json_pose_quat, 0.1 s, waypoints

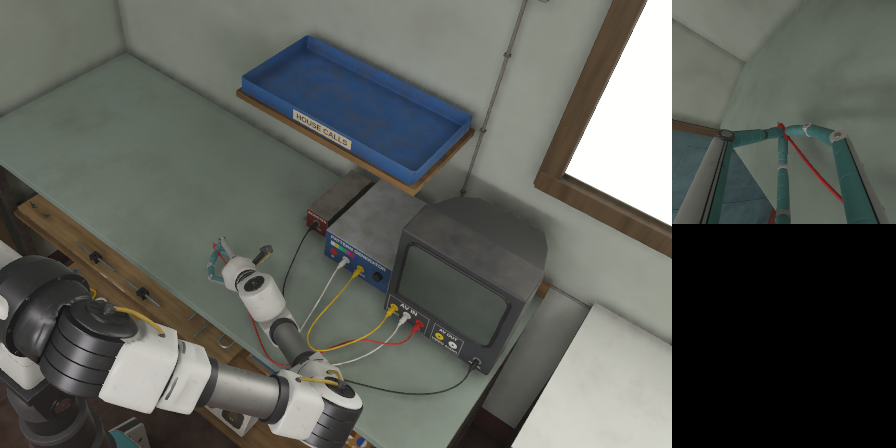R 519 40 48, 38 79 -47, -20 -43 -88, 5, tips 0 -8 198, 8 4 198, -8 3 198. Base. Camera -183 -690 1283, 58 34 -74, 57 -81 8
{"arm": {"position": [0.519, 0.040, 0.048], "rotation": [0.499, -0.838, 0.189, -0.116], "gripper": 0.005, "thumb": [0.000, -0.008, 0.198], "index": [0.008, 0.004, 0.198], "middle": [-0.008, 0.003, 0.198]}, "base": [0.000, 0.000, 0.000]}

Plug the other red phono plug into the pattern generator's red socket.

{"arm": {"position": [0.530, 0.034, 0.047], "rotation": [0.499, -0.826, 0.222, -0.140], "gripper": 0.000, "thumb": [0.000, -0.007, 0.198], "index": [0.004, 0.002, 0.197], "middle": [-0.004, 0.002, 0.197]}}
